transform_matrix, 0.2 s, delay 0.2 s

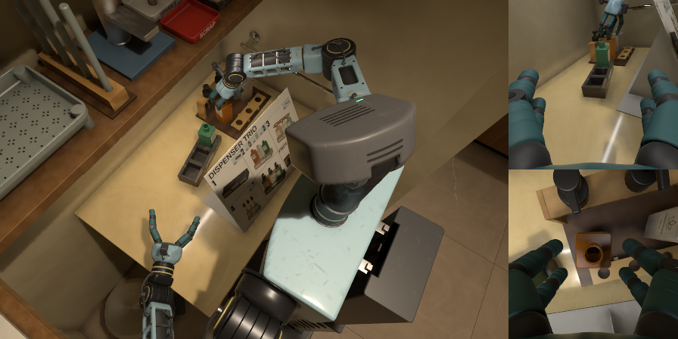R 546 -373 143, 30 -8 -95, -27 -96 0, 62, tips 19 -40 131, 19 39 131, -19 39 131, -19 -39 131. L 407 97 165, 44 -90 -7, -89 -43 -13, 112, tips 19 66 131, 19 -66 131, -19 -66 131, -19 66 131. Base. Camera 85 240 1099, 20 -40 -90, -85 -52 4
right matrix: 0.916 -0.269 0.299 0.546 -0.256 -0.963 -0.083 -0.373 0.310 -0.001 -0.951 0.143; gripper: 0.062; thumb: 0.019 -0.040 0.131; index: 0.019 0.039 0.131; middle: -0.019 0.039 0.131; ring: -0.019 -0.039 0.131
left matrix: -0.090 -0.894 0.440 0.407 -0.123 -0.428 -0.895 0.097 0.988 -0.135 -0.071 0.165; gripper: 0.112; thumb: 0.019 0.066 0.131; index: 0.019 -0.066 0.131; middle: -0.019 -0.066 0.131; ring: -0.019 0.066 0.131
base: 0.000 0.000 0.000

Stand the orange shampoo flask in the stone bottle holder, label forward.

right matrix: 0.914 -0.277 0.296 0.554 -0.262 -0.961 -0.090 -0.374 0.309 0.005 -0.951 0.090; gripper: 0.048; thumb: 0.019 -0.031 0.131; index: 0.019 0.030 0.131; middle: -0.019 0.030 0.131; ring: -0.019 -0.030 0.131
left matrix: -0.091 -0.894 0.440 0.408 -0.122 -0.428 -0.895 0.097 0.988 -0.135 -0.070 0.164
